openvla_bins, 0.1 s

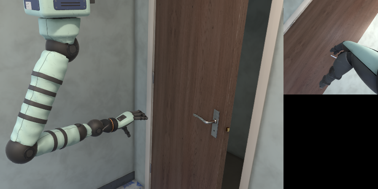R -32 153 1304, 56 51 65, 56 -81 14, 96, tips 15 -12 123, 26 105 124, 5 106 125, -16 106 122, -40 103 103. Base. Camera 1614, 1 -94 -35

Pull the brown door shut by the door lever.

128 128 128 128 128 128 255 128 128 128 128 128 128 128 128 128 128 128 128 128 128 128 146 119 128
